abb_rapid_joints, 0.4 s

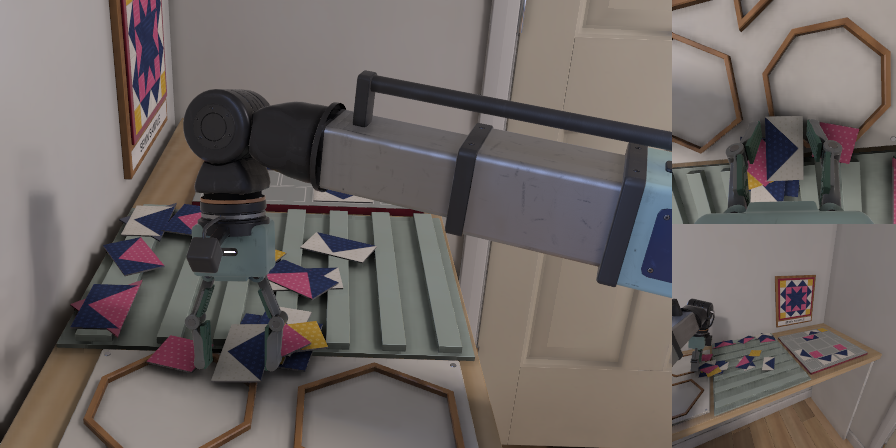R joints -20 93 110 105 15 -101 79, 632 276 37, -23 20 -95, 83 56 -8, 58. Torso joints 546. Base. Camera 141 730 510, 57 -70 -44, -76 -65 4
MoveAbsJ [-20.1,93.3,110.5,104.9,15.4,-101.4,78.8], vmax, fine, tool0;
g_MoveTo 58.1;
Set_torso [546.2];
Set_base [0.0,0.0,0.0];

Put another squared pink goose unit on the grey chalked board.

g_MoveTo 58.3;
